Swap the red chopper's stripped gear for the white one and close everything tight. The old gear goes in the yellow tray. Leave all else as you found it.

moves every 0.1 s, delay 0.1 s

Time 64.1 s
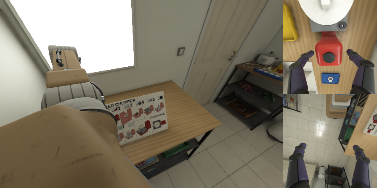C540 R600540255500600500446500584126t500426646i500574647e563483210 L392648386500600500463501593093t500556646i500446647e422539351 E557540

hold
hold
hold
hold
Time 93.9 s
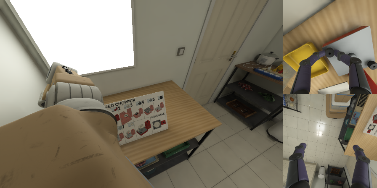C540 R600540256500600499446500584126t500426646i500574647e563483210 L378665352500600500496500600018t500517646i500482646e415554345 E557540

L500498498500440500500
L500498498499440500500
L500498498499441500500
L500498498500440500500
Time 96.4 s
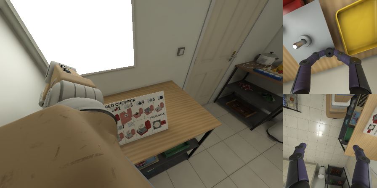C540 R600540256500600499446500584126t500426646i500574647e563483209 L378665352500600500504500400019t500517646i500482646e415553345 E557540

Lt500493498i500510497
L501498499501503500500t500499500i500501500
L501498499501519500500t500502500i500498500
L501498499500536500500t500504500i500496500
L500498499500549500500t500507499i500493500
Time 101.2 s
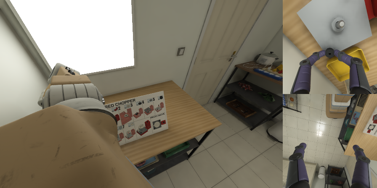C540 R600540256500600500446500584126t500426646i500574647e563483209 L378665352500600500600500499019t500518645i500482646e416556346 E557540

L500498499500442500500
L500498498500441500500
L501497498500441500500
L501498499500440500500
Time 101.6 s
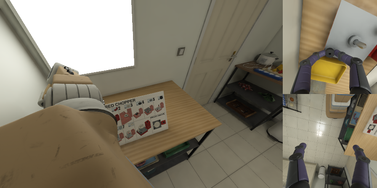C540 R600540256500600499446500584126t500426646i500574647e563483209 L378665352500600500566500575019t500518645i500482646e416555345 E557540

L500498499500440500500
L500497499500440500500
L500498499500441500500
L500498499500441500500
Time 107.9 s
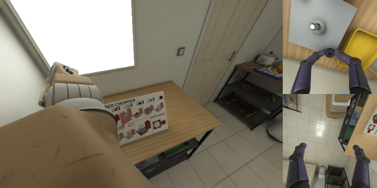C540 R600540256500600500446500584126t500426646i500574647e563483209 L378665352500600500571500430022t500519647i500481647e416554346 E557540

L500499499500447500500t500486494i500520492
L499498499500442500500
L500498499500441500500
L500498498500441500500
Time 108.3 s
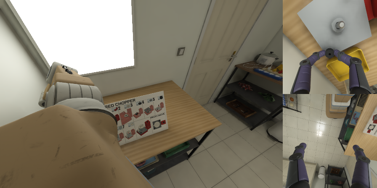C540 R600540256500600499446500584126t500426646i500574647e563483209 L378665352500600500600500497019t500518646i500482646e415554345 E557540

L500498498500440500500t500487495
L500498498500442500500
L500498498500441500500
L500498498500441500500
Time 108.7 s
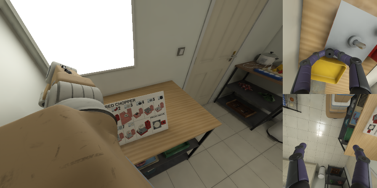C540 R600540256500600499446500584126t500426646i500574647e563483209 L378665352500600500567500575019t500517646i500482646e415554345 E557540

L501498498500441500500
L501498499500441500500
L501498499500441500500
L501498499500440500500
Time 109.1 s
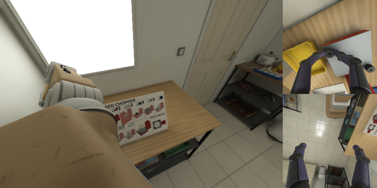C540 R600540256500600499446500584126t500426646i500574647e563483209 L378665352500600500486500599019t500517646i500482646e415553345 E557540

L501498499500441500500
L501498499500440500500
L501498499500440500500
L501498499501440500500
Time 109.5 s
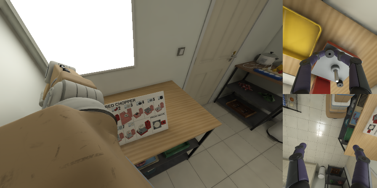C540 R600540256500600500446500584126t500426646i500574647e563483209 L378665352500600500416500554019t500517646i500482646e415553345 E557540

L501498500501440500500
L501498500500441499500
L500498500500442499500
L500498500500441500500
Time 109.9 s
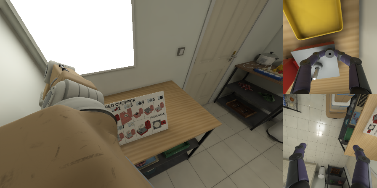C540 R600540256500600500446500584126t500426646i500574647e563483210 L378665352500600500405500469019t500518646i500482646e414552345 E557540

L500498500500442500500
L500498500500440500500
L500497499501454500500
L500496499501477500500
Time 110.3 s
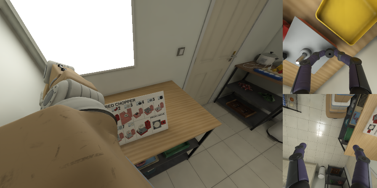C540 R600540256500600499446500584126t500426646i500574647e563483210 L378665352500600500460500408019t500518646i500482646e414552345 E557540

hold
hold
hold
hold
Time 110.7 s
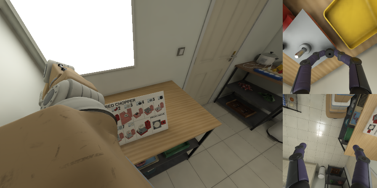C540 R600540256500600499446500584126t500426646i500574647e563483210 L378665352500600500471500404019t500518646i500482646e414551345 E557540

L500491499500500500500
L501485499500501500500
L506480496500508500500
L512480492500518500500
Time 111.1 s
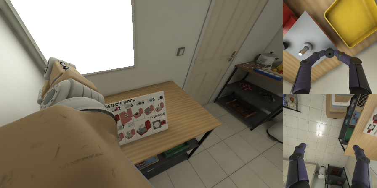C540 R600540256500600499446500584126t500426646i500574647e563483209 L379661352500600500469500405019t500517646i500482646e415550346 E557540

L520486487500531500500
L528495483500542500500
L532502481500547500500
L533505481500549500500e507492505
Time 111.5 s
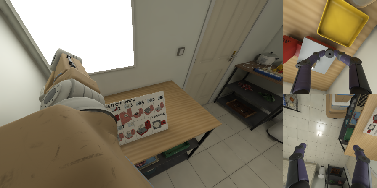C540 R600540256500600499446500584126t500426646i500574647e563483209 L388657347499600501428500431019t500517646i500482646e421544351 E557540

Re500501501 L534506480499551500500e505493503
L534507480499551500500
L534507481499551500500
L533507481499551500500
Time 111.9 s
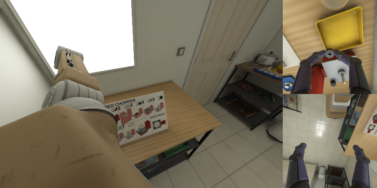C540 R600540256500600499446500584126t500426646i500574647e563482209 L403660339500600501400500497019t500517646i500482646e424541353 E557540

L533511480500551500500
L531515481500547499500
L523521484500538500500
L516526488500528500500
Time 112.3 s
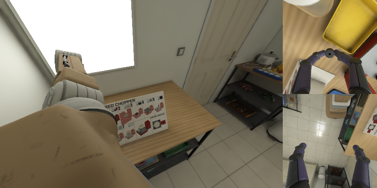C540 R600540256500600499446500584126t500426646i500574647e562482209 L416666332500600500422500563019t500517646i500482646e423543352 E557540

L507523493500515500500
L503516496
L501507498
hold
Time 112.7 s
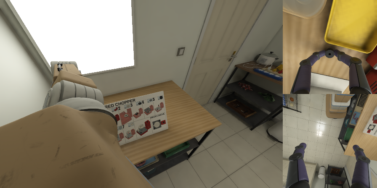C540 R600540256500600500446500584126t500426646i500574647e563482209 L419675329500600500436500577019t500517646i500482646e418552348 E557540

hold
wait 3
L499499499
L498499499
hold
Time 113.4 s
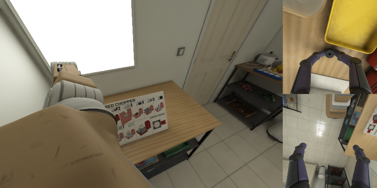C540 R600540256500600499446500584126t500426646i500574647e563482209 L419676329500600500435500576019t500517646i500482646e418552348 E557540

L499498498500501500500
hold
hold
L500499499t500493498i500510497
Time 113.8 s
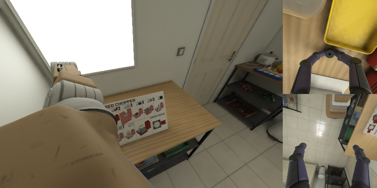C540 R600540256500600499446500584126t500426646i500574647e563482209 L419676329500600500436500577019t500518646i500482646e418552348 E557540

Lt500499500i500501500
Lt500502500i500498500
Lt500504500i500496500
Lt500507500i500494500
Li500494500
Li500497500
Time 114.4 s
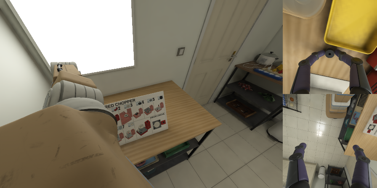C540 R600540256500600500446500584126t500426646i500574647e563482209 L419676329500600500436500577028t500522646i500478647e418552348 E557540

hold
L500494499
L500485499
L498478502500501500500
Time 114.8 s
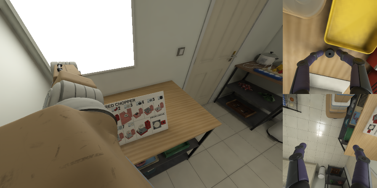C540 R600540256500600499446500584126t500426646i500574647e563482209 L419675329500600500436500577034t500526646i500475647e418552348 E557540

L494475508500504500500
L488477519500509500500
L482481531500514500500
L477485538500518500500
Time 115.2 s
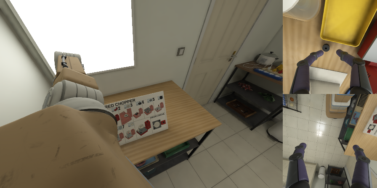C540 R600540256500600500446500584126t500426646i500574647e563482209 L416666334500600500441500581034t500526646i500475647e423543353 E557540

L475487542500519500500
L475488542500519500500
L474488542501520500500
L476488543501521500500
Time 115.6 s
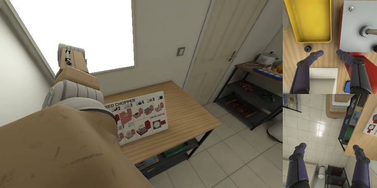C540 R600540256500600499446500584126t500426646i500574647e563482209 L406661351500600499465501594034t500526646i500475647e427538355 E557540

L477489544500521500500
L480490544500524500500
L482491544501528500500
L484494537501528500500
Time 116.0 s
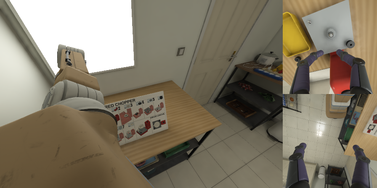C540 R600540256500600500446500584126t500426646i500574647e563482209 L397657370500600499497501600034t500526646i500475647e426540354 E557540

L486498526501524500500
L489500516501517500500
L493499507501509500500
L497498501501504501500
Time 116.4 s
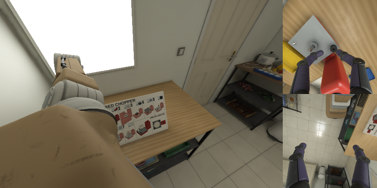C540 R600540255500600499446500584126t500426646i500574647e563482209 L391656383501600499531501595034t500526646i500475647e421546351 E557540

L500498499
L501498498501500500500
hold
L499498498
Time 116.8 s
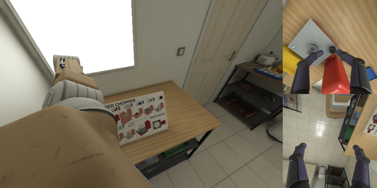C540 R600540255500600500446500584126t500426646i500574647e563482209 L390656384500600500535500594034t500526646i500475647e421547351 E557540

hold
hold
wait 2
L501497498
hold
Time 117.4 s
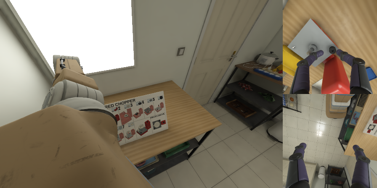C540 R600540255500600499446500584126t500426646i500574647e563482209 L390656384500600500534500594034t500526646i500475647e421547351 E557540

hold
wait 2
L500498498500501500500
L500498498500503500500
L500498498500506500500
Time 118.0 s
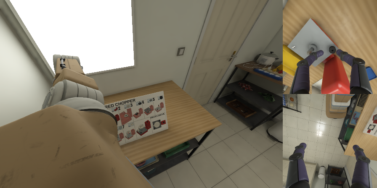C540 R600540255500600499446500584126t500426646i500574647e563482209 L390656384500600500535500594034t500526646i500475647e421547351 E557540

L500498498500508500500
L500499498501510500500
L500499498501512500500
L500499498500513500500
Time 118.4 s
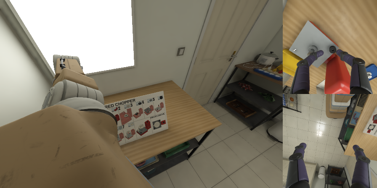C540 R600540255500600499446500584126t500426646i500574647e563482209 L391656384500600500545500589034t500526646i500475647e421547351 E557540

L500499498500513500500
L501500499500514500500
L502500499500514500500
L502500498500513500500
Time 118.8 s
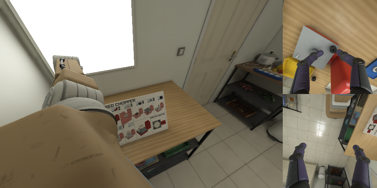C540 R600540255500600500446500584126t500426646i500574647e563482209 L391657384500600500562500579034t500526646i500475647e421547351 E557540

L501500498500512500500
L501499498500511500500
L501499499500509500500
L501498499500506500500
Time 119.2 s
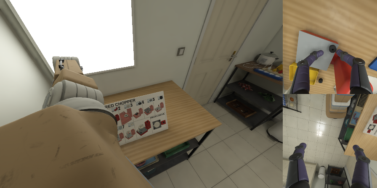C540 R600540255500600499446500584126t500426646i500574647e563482209 L391658384500600500575500566034t500526646i500475647e421548350 E557540

L501498498500503500500
hold
hold
L502502499501512500500t500498500i500501500
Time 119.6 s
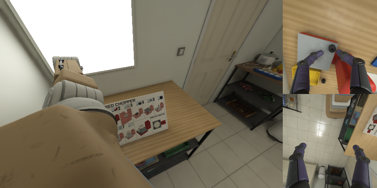C540 R600540255500600499446500584126t500426646i500574647e563482209 L392658384500600499579500562034t500526646i500475647e421548351 E557540

L504507500501522500500t500499500
L504508500500522500500
L504508500500517500500
L502509499500509500500
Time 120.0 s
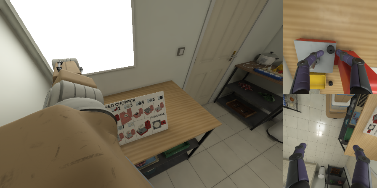C540 R600540255500600500446500584126t500426646i500574647e563482209 L393661385500600500591500541033t500525646i500475647e420550350 E557540

L501510498
L500506497
hold
hold
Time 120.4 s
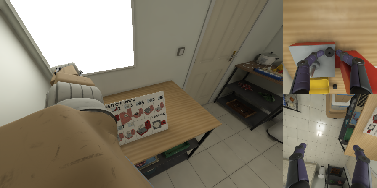C540 R600540255500600499446500584126t500426646i500574647e563482209 L394666385500600499594500534032t500525646i500476647e419555348 E557540

hold
Lt500494500i500505500
hold
Lt500494500i500505500
Li500505500
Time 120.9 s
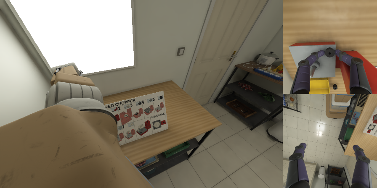C540 R600540255500600500446500584126t500426646i500574647e563482209 L394666385500600500594500534025t500520646i500479647e419555348 E557540

Lt500496499i500504499
Lt500491497i500511496
Lt500487494i500518492
Lt500486494i500519492
L500497498501489500500t500485494i500520492
L500497498501468500500
L500497498500452500500t500486495
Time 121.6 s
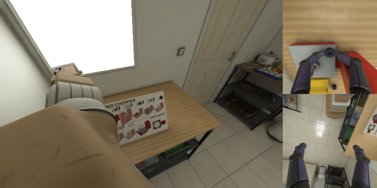C540 R600540255500600499446500584126t500426646i500574647e563482209 L394666385500600500592500539020t500518646i500481646e419555348 E557540

L500497498500446500500t500487495i500518493
L500497498500446500500t500486495i500520493
L499497498500447500500
L500497497500446500500
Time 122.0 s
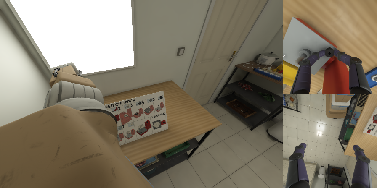C540 R600540255500600499446500584126t500426646i500574647e563482209 L394666385500600500542500591020t500518646i500481646e419555348 E557540

L500497497500445500500i500520492
L500497497500446500500
L500497497500446500500
L500497497500458500500
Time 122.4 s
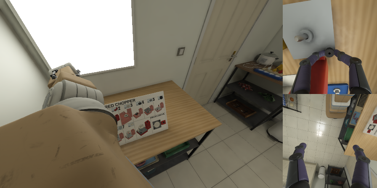C540 R600540255500600499446500584126t500426646i500574647e563482209 L394666385500600500465500594020t500518646i500481646e418556347 E557540

L500497497500479500500
hold
hold
L501497497500500500500
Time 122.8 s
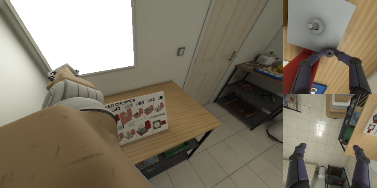C540 R600540255500600499446500584126t500426646i500574647e563482209 L394666385500600500432500574020t500518646i500481646e417556346 E557540

hold
Lt500493498i500510497
Lt500499500i500500501
L500497497501506500500t500502500i500498500
L500497497501517500500t500504500i500496500
L500497497500532500500t500506499i500495499
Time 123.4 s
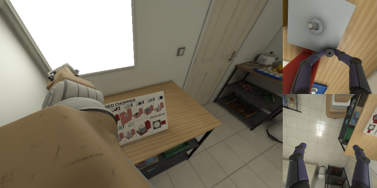C540 R600540255500600500446500584126t500426646i500574647e563482209 L394666385500600500435500576023t500520647i500480647e417556346 E557540

L500497498500547500500
L500497498500556500500t500502500i500498500
L501497497500560500500
L500497497500561500500
